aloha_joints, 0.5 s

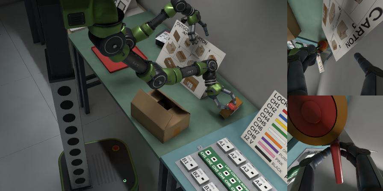R joints -15 32 51 -41 -97 42, 703 -253 130, 55 -75 -37, 71 18 69, 15, tips 0 -15 145, 12 17 147, -12 17 146. L joints -2 22 108 0 -81 -132, 663 129 302, 26 -50 -83, 84 53 -5, 100, tips 0 59 146, 12 -58 147, -12 -58 147. Torso joints 676. Base. Camera -114 -1460 1513, 20 70 -69, 96 -26 1
[-0.041, 0.377, 1.885, 0.007, -1.421, -2.299, 0.79, 0.000, 0.059, 0.146, 0.012, -0.058, 0.147, -0.012, -0.058, 0.147, -0.263, 0.559, 0.899, -0.720, -1.695, 0.738, 0.12, 0.000, -0.015, 0.145, 0.012, 0.017, 0.147, -0.012, 0.017, 0.146, 0.676, 0.000, 0.000, 0.000]

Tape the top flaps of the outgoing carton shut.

[-0.042, 0.377, 1.886, 0.006, -1.423, -2.298, 0.79, 0.000, 0.058, 0.146, 0.012, -0.059, 0.147, -0.012, -0.058, 0.147, -0.338, 0.483, 0.887, -1.190, -1.560, 0.709, 0.00, 0.000, 0.015, 0.129, 0.012, -0.009, 0.134, -0.012, -0.008, 0.135, 0.677, 0.000, 0.000, 0.000]
